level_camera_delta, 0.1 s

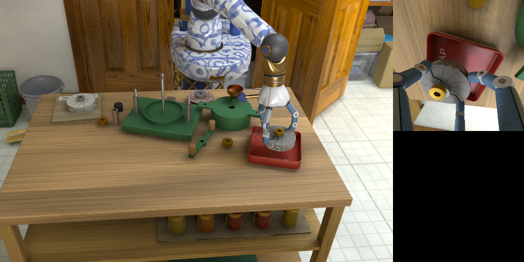R 240 688 952, 9 99 -14, 45 8 89, 77, tips 0 -59 146, 19 15 143, -46 31 147. Base. Camera 761, 1 59 81, 100 -2 0

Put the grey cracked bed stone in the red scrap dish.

R506501497498500499485t500534495i497499499m530459486 B500500500
